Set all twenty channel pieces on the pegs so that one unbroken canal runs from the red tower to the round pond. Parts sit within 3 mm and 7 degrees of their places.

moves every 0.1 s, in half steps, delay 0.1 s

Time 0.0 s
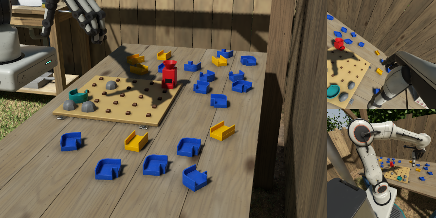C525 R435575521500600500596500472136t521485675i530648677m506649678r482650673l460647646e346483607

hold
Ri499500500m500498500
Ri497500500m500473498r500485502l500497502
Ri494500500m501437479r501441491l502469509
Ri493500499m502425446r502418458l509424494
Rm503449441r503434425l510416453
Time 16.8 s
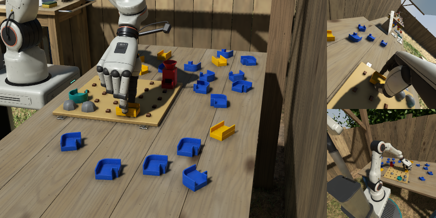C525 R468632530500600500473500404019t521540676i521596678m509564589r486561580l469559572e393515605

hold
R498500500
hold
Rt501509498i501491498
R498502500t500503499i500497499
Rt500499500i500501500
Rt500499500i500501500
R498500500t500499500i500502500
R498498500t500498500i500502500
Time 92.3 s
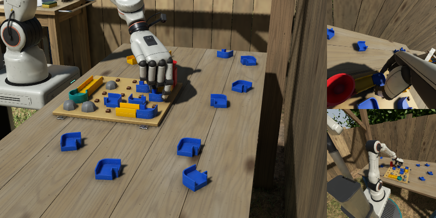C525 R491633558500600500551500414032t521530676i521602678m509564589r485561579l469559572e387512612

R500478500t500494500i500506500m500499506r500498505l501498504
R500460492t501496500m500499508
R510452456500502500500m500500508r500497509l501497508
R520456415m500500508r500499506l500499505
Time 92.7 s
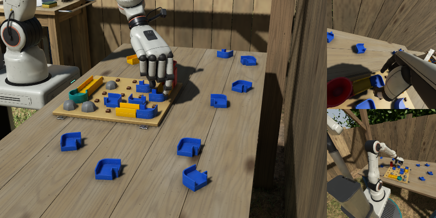C525 R491627557500600500551499414039t521525676i521608678m509563596r486559584l469557576e385511613

R528468389m500499507r500500505l500500504
R528478383500502500500m500499505r500500503l501500502
R530486379m500499503r500500503l501499503
R530490377r500500503l501500502
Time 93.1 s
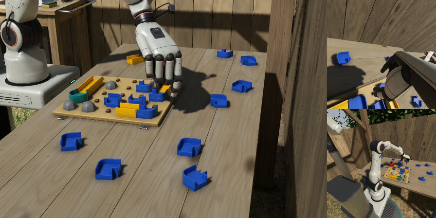C525 R499620529499600501550501413039t522525676i521609678m509562605r486558591l469556582e395516603

R528494377498502498500r500499502l501500502
R528496377
R530500379496502498500
R530504379496504498500
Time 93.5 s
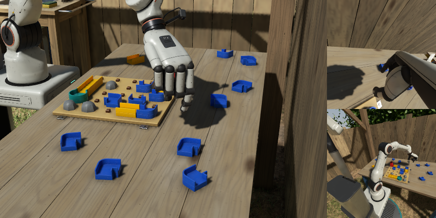C525 R505620503499600501549502413039t522525676i521609678m509561605r486557594l470555584e406525589

R528510381
R525516393
R518526429
R508530468
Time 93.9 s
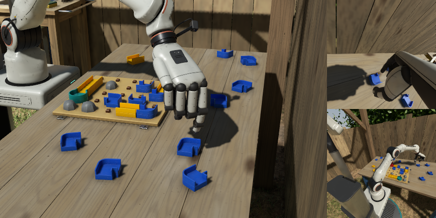C525 R511624481499600502548502412039t521525676i521609678m509561605r486557594l470555584e415538575

R502518492
hold
hold
hold
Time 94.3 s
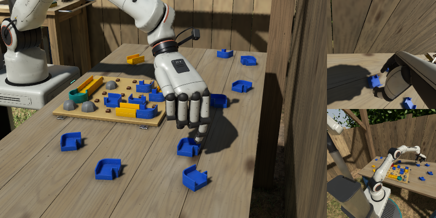C525 R511627479500600501548501412039t521525676i521609678m509561605r486557594l470555584e416539574

hold
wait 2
R500498504
hold
hold
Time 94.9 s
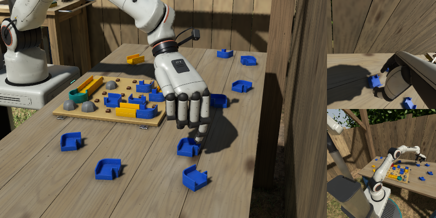C525 R511627480500600500548500412039t521525676i521609678m509561605r486557594l470555584e416539574

hold
R498508504t500499500
R498520504500498500500
R500530504
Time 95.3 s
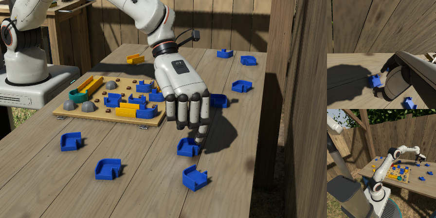C525 R511629480500600500548500412039t521524676i521609678m509561605r486557594l470555584e416539574

R500530502
R498522502
R498512502
hold
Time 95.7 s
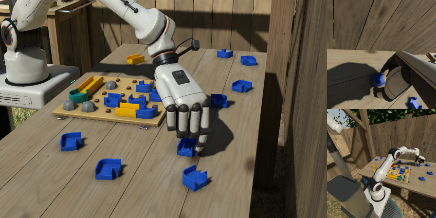C525 R511634480500600500548500413040t521524676i521609678m509561605r486557594l470555584e417541574

hold
R498498502
hold
Rt500503500i501497500
Rt500506500i501495500
R500500502i500495500
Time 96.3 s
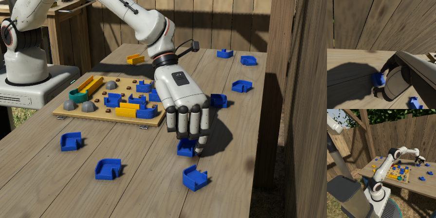C525 R511635480500600500548500413037t522526676i521607678m509561605r486557594l470555584e417541574

Rt500504500i500495500
R498500502t500504500i500495500
R498500500i500495500
R498498500t500499500i500499500
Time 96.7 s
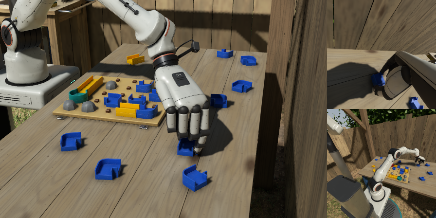C525 R511635480500600500549500413030t521531676i522602678m509561605r486557594l470555584e417541574

R498482502t500504499i500495499m500500499r500500499l500500499
R496462506t501510498i501490498m500500495r500500496l501500496
R489436527t501512498i501488498r500500496
R477426553i501489498m500500495r500500496l501501496
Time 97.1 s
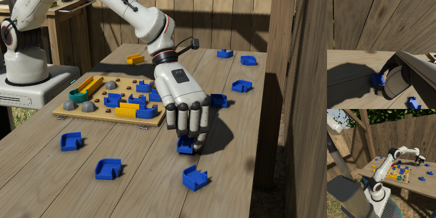C525 R511630481500600500548500413028t522532676i522600678m509562602r486557591l470556582e415537576

R464438582t500512498i501488498m500500495r500500496l501501496
R455462602r500501496
R452478612502498502500t501512498m500500496r500501496l500501497
R452484614m500500496r500501496l500501497
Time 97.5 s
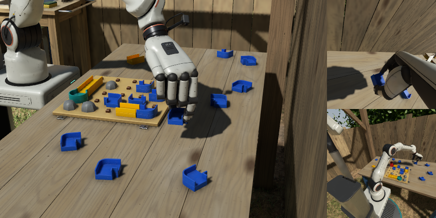C525 R503619500501600499549499413028t521532676i521600678m509562596r486557586l470557577e403522591

R450488614502498502500
R450492616m500501496r500501497l500501497
R450496614
R450498616504498502500m500501498r499502498l500501498
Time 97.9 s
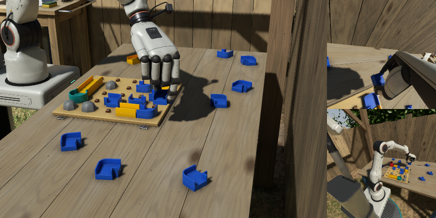C525 R494616521501600499549498413028t521532676i521600678m509562592r486558582l470558574e392515602

R450502614m500502499l500501499
R448506616
R450510612r500502499
R455516602504498502500
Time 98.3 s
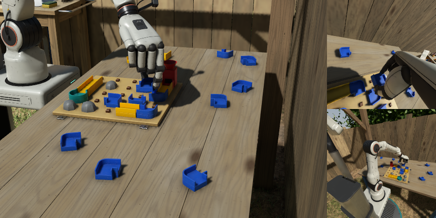C525 R483617546501600499550498413029t521532676i521600678m509564589r486560580l469559572e377510614

R471526567
R487532529
R496524508
hold
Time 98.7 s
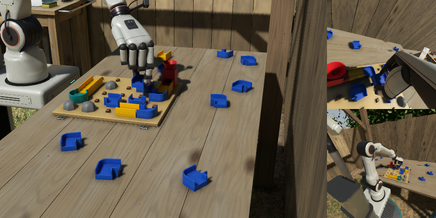C525 R477621561501600499550499414029t521532676i521600678m509564589r486561580l469559572e369509618

hold
hold
R500500500
hold
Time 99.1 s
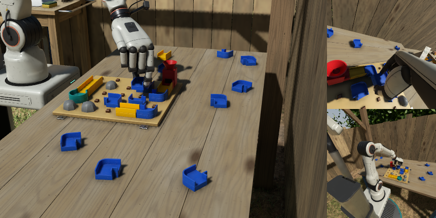C525 R477623561500600500551500414029t521532676i521600678m509564589r486561580l469559572e370509618

hold
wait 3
R498500498
hold
hold
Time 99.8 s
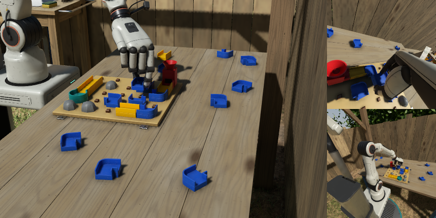C525 R477623561500600501551500414029t521532676i521600678m509564589r486561580l469559572e370509618

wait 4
R500506498500506500500
R500514494498510500500
R500524494
R500528498500502500500
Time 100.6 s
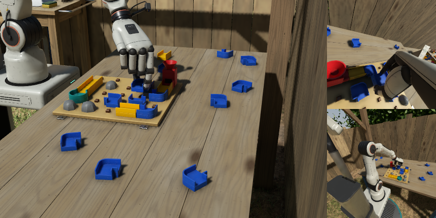C525 R477625560500600500547500412029t521532676i521600678m509564589r486561580l469559572e373510617

R500528498
R500522498
R500518498
R498512500
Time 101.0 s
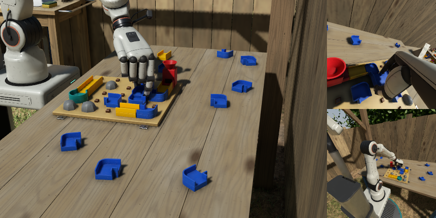C525 R477631559500600500547500412029t521532676i521599678m509564589r486561580l469559572e376510616

R498506500
Rt500512498
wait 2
Rt500506499i501494499
Rt501500500i500499500
Rt500499500i500501500
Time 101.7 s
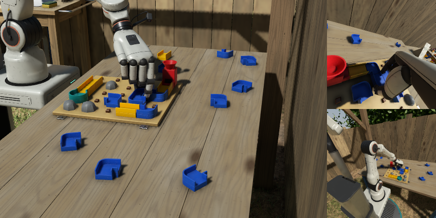C525 R477632559500600500546500411032t522530676i521601678m509564589r486561580l469559572e377510616

Rt500499500i500502500
Rt500498500i500502500
Rt500497500i500503500
Rt500496500i500505500m500498506r500497504l501498504
Rt500498500m500497510r500496505l500498504
Rm500498511r500498509l501497508
Rm499500508r500500506l500499505
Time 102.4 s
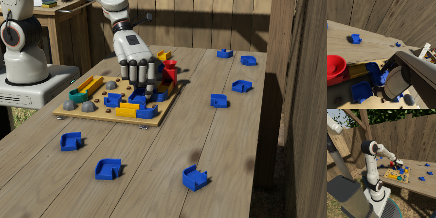C525 R477632559500600500547500411036t522526676i521606678m509562598r486558584l469557576e377510616

R500488500m499500505r500500503l501500504
R500470500m500500503r500500503l501500502
R495458476500498500500l501500502
R487458433500496500500r500500503l500500503
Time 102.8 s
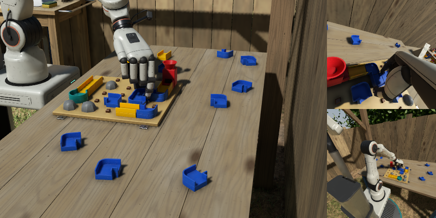C525 R478628559500600500547500412037t522526676i521607678m509561604r486558591l470556582e374510616

R483466399500494500500r500500503l500500502
R484476385500494500500m500500501r500499502
R482482381500494500500l501499501
R482486379498494500500
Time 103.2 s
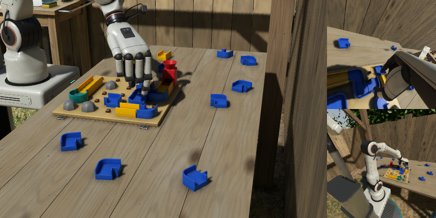C525 R475622541500600501550501414037t522526676i521607678m509561605r486557594l469556584e375510614

R480490377498494500500
R480494379498494500500
R480496375496494500500
R482496379496496500500
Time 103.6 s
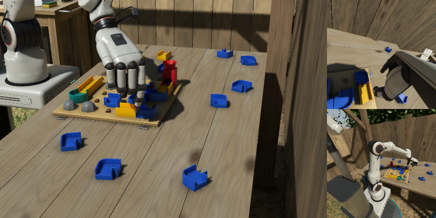C525 R471620514500600502555502416037t522526676i521607678m509561605r486557594l470555585e382512604

R482498379498496500500
R480500379498494498500
R480502379496494498500
R482504379496494500500
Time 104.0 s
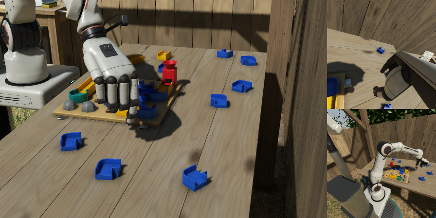C525 R467620487500600502559502419037t522526676i521607678m509561605r486557594l470555585e388517589

R482508381498494500500
R484514385498494498500
R486520411496496498500
R492528452
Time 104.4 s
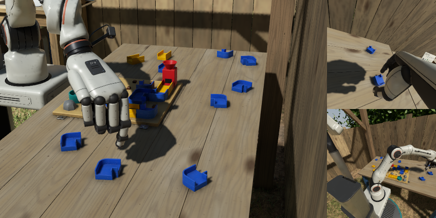C525 R463622458500600501563501423037t522526676i521607678m509561605r486557594l470555585e393531567

R499524486
R500512500
hold
hold
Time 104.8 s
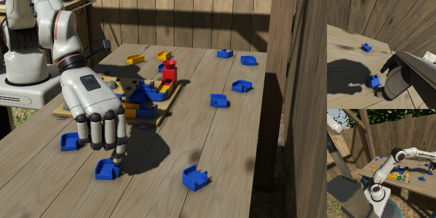C525 R462626454500600500563500423037t522526676i521607678m509561605r486557594l470555585e393532566

hold
hold
hold
R500496504
R500496506
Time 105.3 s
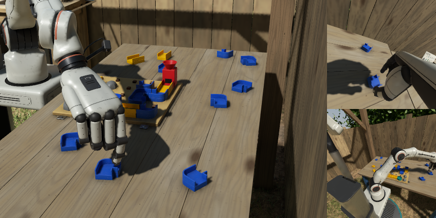C525 R462626454500600500563500423037t522526676i521607678m509561605r486557594l470555585e393532566

hold
hold
hold
R500508504500498500500t500498500i500502500
R500522506
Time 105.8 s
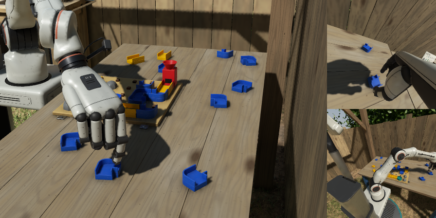C525 R463627455500600500564500423037t522526676i521608678m509561605r486557594l470555585e393532566

R498530506i500501500
R498528504
R498520504
R500514502
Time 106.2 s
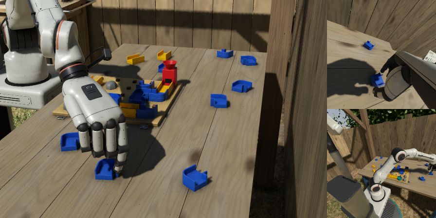C525 R462633455500600500564500423039t522525676i521609678m509561606r486557594l470555585e394533565

R500504502
hold
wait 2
R498498502t500503500i500497500
R498500502t500505500i500494500
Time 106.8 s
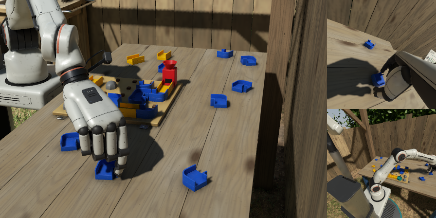C525 R463634456500600500564500423039t522525676i521609678m509561606r486557594l470555585e394534565

Rt500505500
R500500502t500504500i500494500
R500500502t500504500i500494500
R500498502i500494500
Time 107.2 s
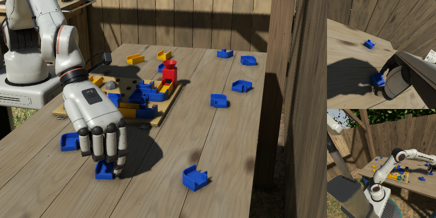C525 R462635455500600500564500423030t521530676i521602678m509561606r486557594l470555585e394534564

R498480502t500502500i500497499
R498460508500496500500t501506499i501493498m500500497r500501497l500501497
R493438530500486500500t501512498i501489497m500499495r500500496l501500496
R487430559500474500500i501489498r500500496l501501496
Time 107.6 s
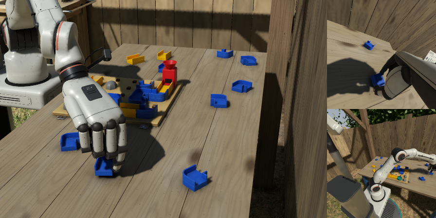C525 R462630457500600500566500425029t522531677i522599678m509561604r486557592l470556583e392531567

R479440589500462500500t500513498i501488498m500500495r500500496l501501496
R474462611502454500500m500500495r500500496l501501496
R472478619502452500500m500500496r500501496l500501497
R474482621504452500500t501512498m500500496r500501496l500501497
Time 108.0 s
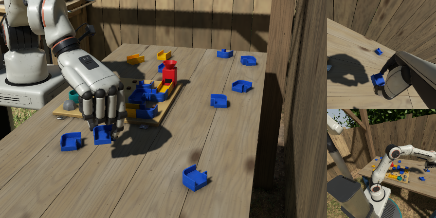C525 R459619473500600499583499444027t521531676i521599678m509561598r486557587l470557578e386522577

R474486625504452502500m500500496r499501496l500501497
R474490623504452502500m500500496r499501496l500501497
R474494623506450500500m500501497l500501497
R474496623506450500500m500502498r500502498
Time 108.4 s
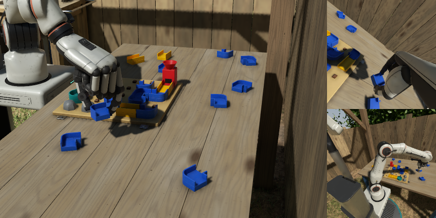C525 R453616503500600498598499481027t521531677i521599678m509561592r486558582l469558574e378514594

R472498621506452502500
R472500623506452502500m500502498r500502499
R474504623506452502500
R476506621504452502500
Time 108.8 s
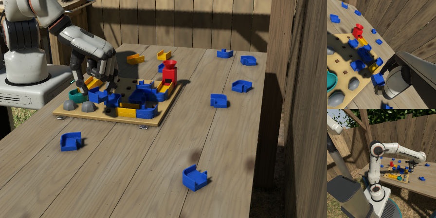C525 R448616526501600498599500513029t521531676i521599678m509563590r486560580l469559572e374511604

R474510619504452502500
R476516609506456502500
R484526571506472502500
R492530532506488502500
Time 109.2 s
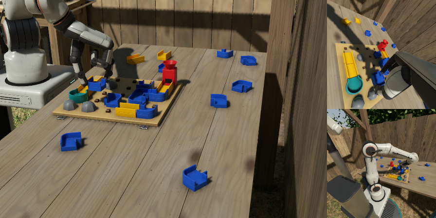C525 R443618551501600498589500546029t521531677i521599678m509564589r486560580l469559572e370510614

R498522510
hold
hold
hold
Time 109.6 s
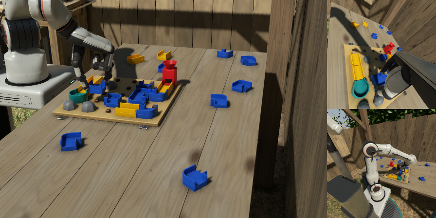C525 R442622555500600500586500550029t521531677i521599678m509564589r486560580l469559572e370510613

hold
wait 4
R498500498
R498502498
hold
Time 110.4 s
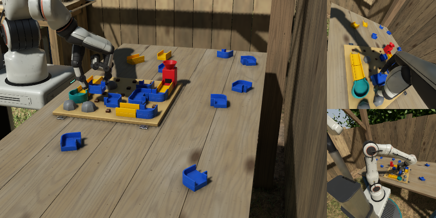C525 R442622555500600500586500550029t521531677i521599678m509564589r486560580l469559572e371510612

hold
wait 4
R502500502500504500500
R504504504500508500500
R504510504
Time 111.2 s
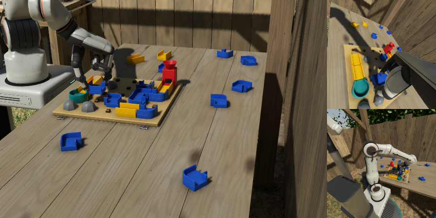C525 R442623555500600500587500549029t521531677i521599678m509564589r486560580l469559572e370510613

R502514502
R502518500498502500500
R502522500
R502524500500500498500
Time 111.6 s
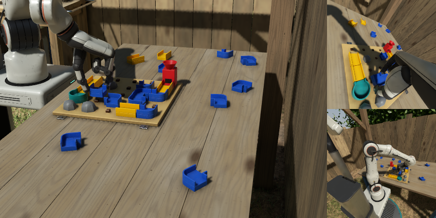C525 R443626555499600500589501546029t521531677i521599678m509564589r486560580l469559572e371510612

R500522500
R500518500
R500512500
R500506500
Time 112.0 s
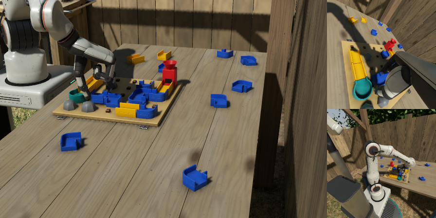C525 R443631555500600500588500547029t521531677i521599678m509564589r486560580l469559572e373510609

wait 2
R500502500t501506499i501494499
Rt499500500i500499500
Rt500499500i500501500
R498500502t500499500i500502500
R498498502t500498500i500502500
